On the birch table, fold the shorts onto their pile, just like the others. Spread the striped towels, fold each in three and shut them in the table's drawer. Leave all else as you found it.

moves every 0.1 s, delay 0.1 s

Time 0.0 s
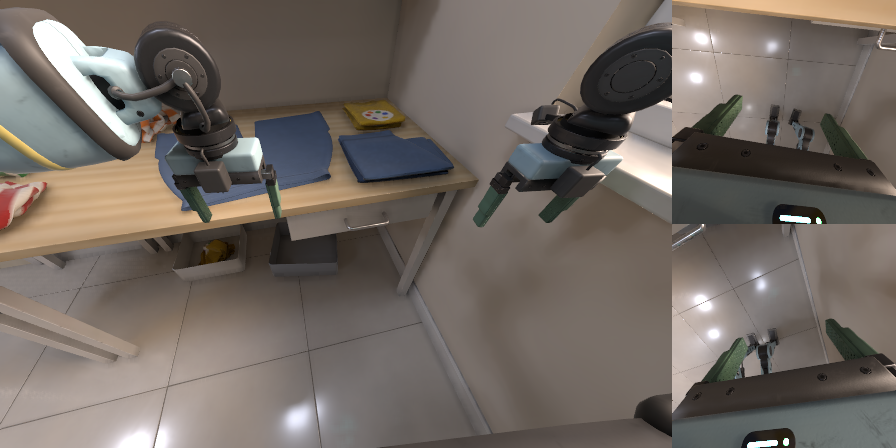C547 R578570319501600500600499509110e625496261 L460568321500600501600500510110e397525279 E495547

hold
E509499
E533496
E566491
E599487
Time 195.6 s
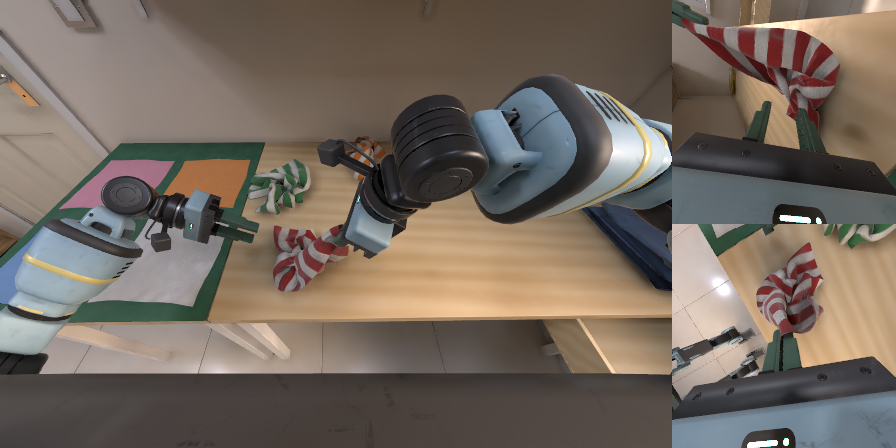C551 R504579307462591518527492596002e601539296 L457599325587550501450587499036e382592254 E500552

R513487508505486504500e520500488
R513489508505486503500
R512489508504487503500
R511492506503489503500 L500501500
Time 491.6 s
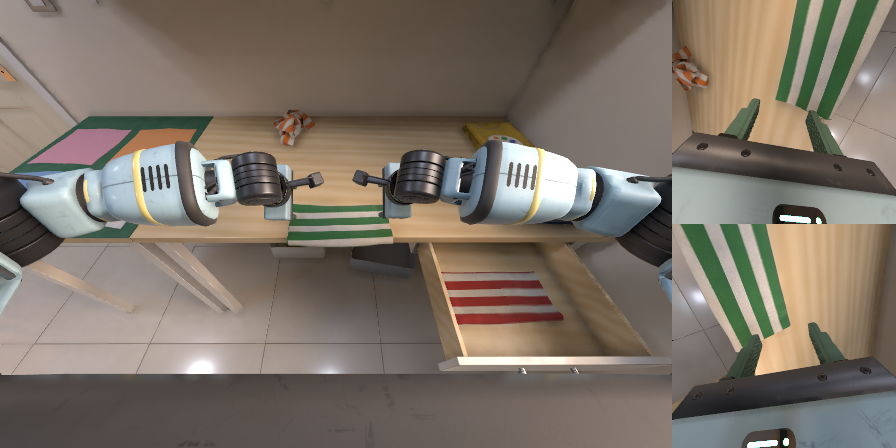C551 R532605353493580560499440580066e607550292 L473603351507580559501560420065e398552292 E500552

R500512473510500500505 L500510472511500500505
R500514473511500500500 L500514472511500500500
R500516473511500500500 L500516473510500500503
R501514478509500500500 L499515478508500500500
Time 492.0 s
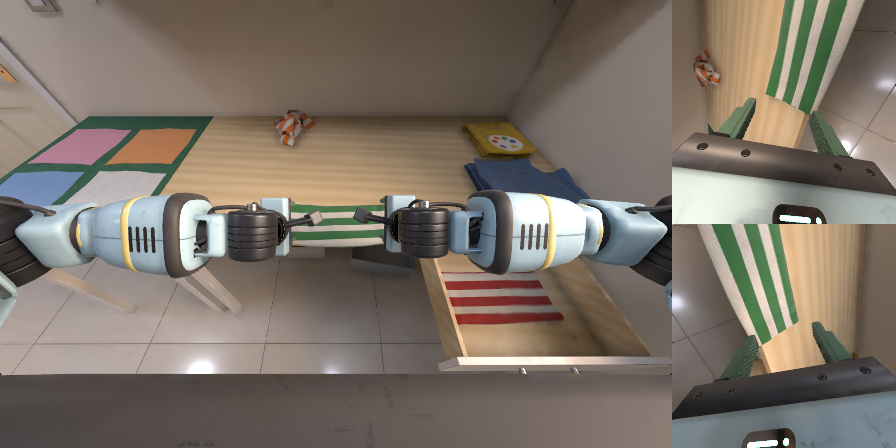C551 R532609340493569572499428569076e610557289 L473608339507569572501572431075e395558288 E500552

R501511484506500500500 L499512484507500500500
R500507491503500500500 L500507491
R500503498501500500503
hold
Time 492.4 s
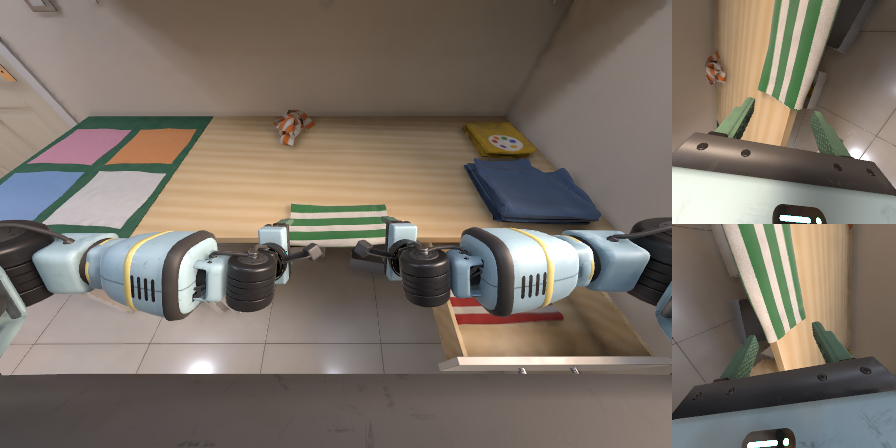C551 R532614333493562578500421562076e611563287 L473613331507561579501579438078e394565286 E500552

hold
R500500500
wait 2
R499506497503500500500 L501505497503501500503
R499512495506501499508e494510500 L503511495507501500508
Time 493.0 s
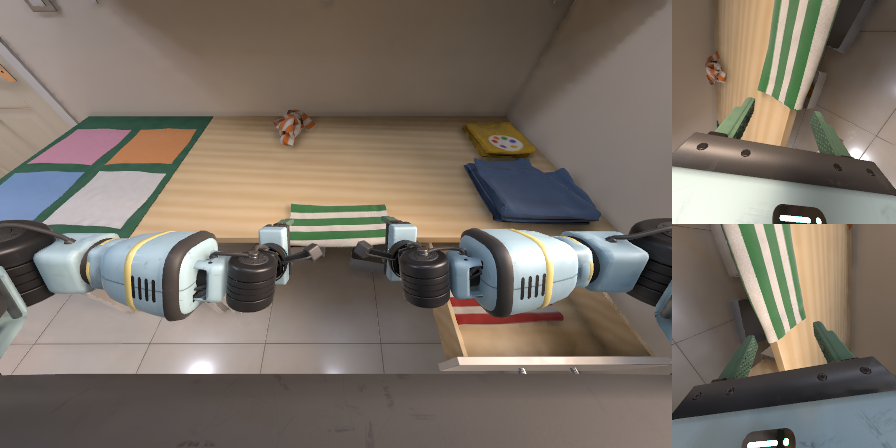C551 R532614333493561579500421562079e611563286 L473613331507562579501579438078e394565286 E500552

R498517495509502499500 L504516494509501499500
R497518496512502499511 L504518494511501498504
R498520498512502499500 L503520496511502499500e505519495
R498519502510502499500 L502519500511502500500e506515497
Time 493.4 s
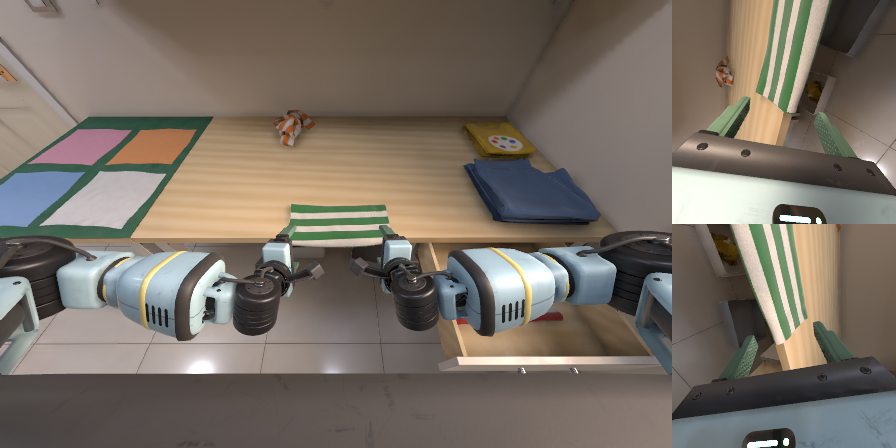C551 R531621331495551586500414551079e608571286 L474619329509551586501586449090e396572284 E500552

R498519506508502499500 L502519505509501500500
R497518509507502499500 L502518509507500499500
R498514511506502499500 L502513511505500500500
R498508512505501500500 L501508512504500500500
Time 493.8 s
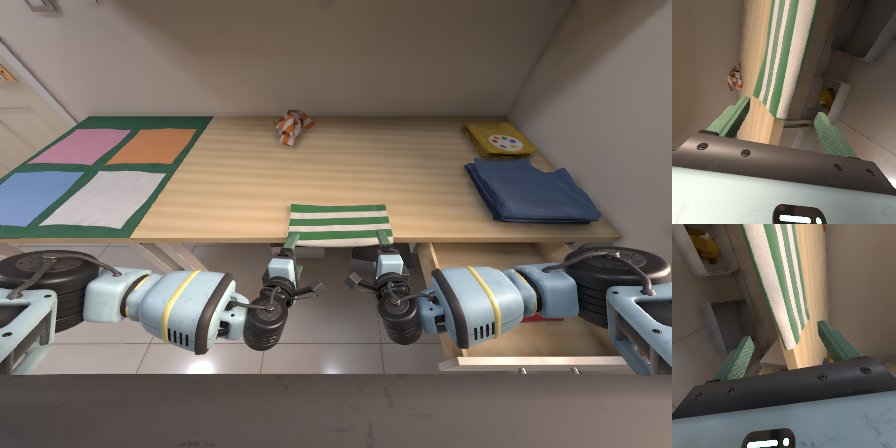C551 R530629333499538592500408538090e602579285 L476627331510538592500592462090e399579283 E500552

R499504512e494499503 L501504513503500500500
R499501512 L501501512
R499500513 L501500513
R500501513 L500501513
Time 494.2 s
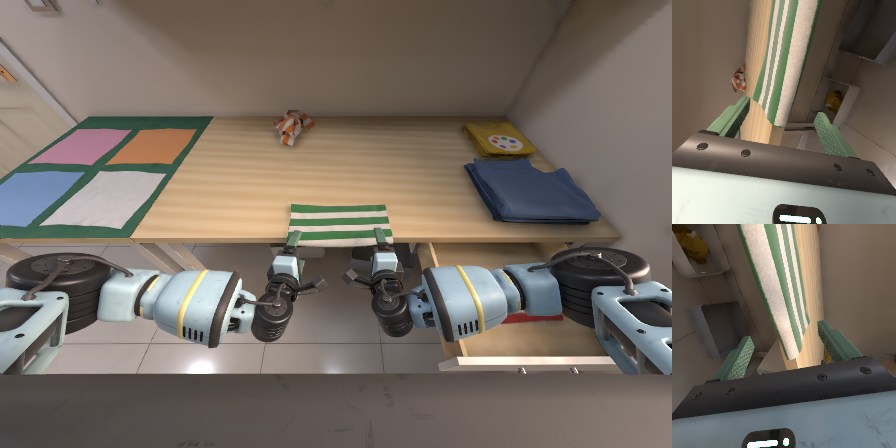C551 R529632338499534594500406534090e599580286 L476630336510534594500594466090e401580283 E500552

R500500513 L499500514
R500500513 L499499513e502494505
R500499512 L499500511
R501499509 L500500509
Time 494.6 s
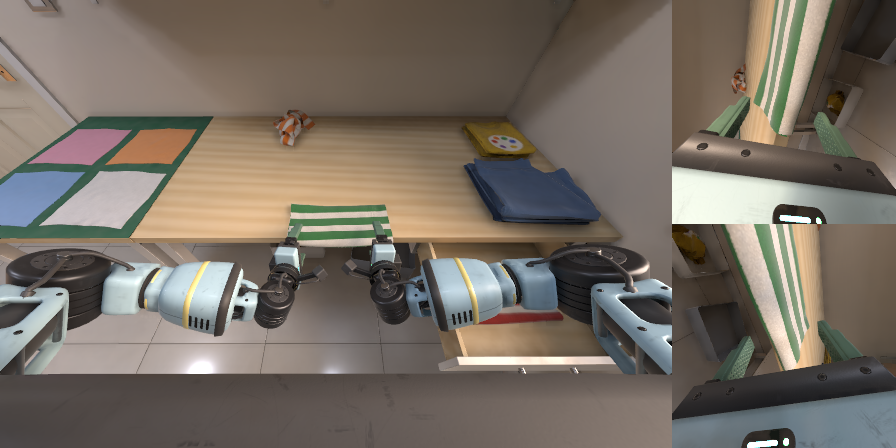C551 R529632344499534594500406534090e599579287 L476630342510534594500594466090e401578285 E500552

R501500505
L500500501
R500500500
hold
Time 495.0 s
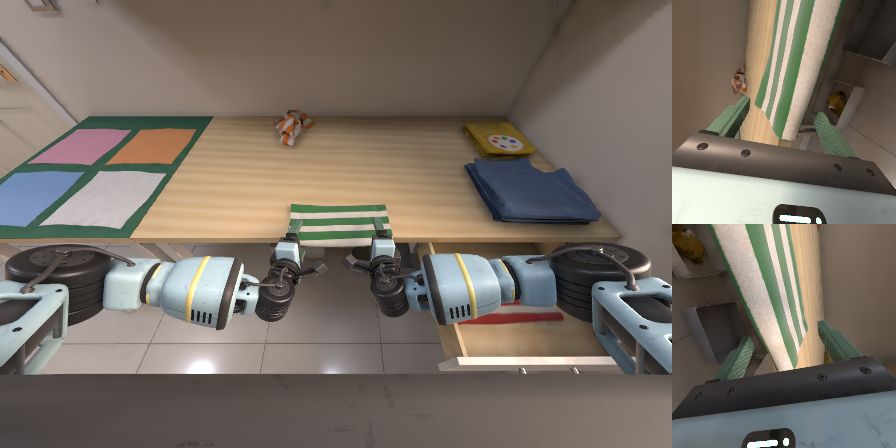C551 R530632347499534594500406534090e599578287 L476630345510534593500594466090e402578285 E500552

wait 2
R500499499500500500487 L500499499500500500487
R500499498500500500475 L500499498500500500474
R500499497 L500498498
R500499497500500500481 L500498498500500500477
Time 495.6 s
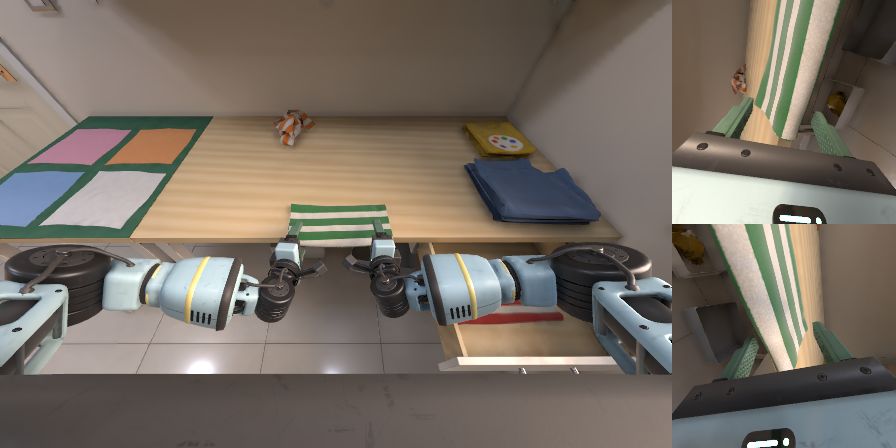C551 R530631346499534594500406534070e599578287 L476629344510534593500594466075e402578285 E500552

R500498498 L500499498
R500496499501500500487 L500499498500500500487
R500498498 L500499497
R500497499500500500487 L500498497500500500487
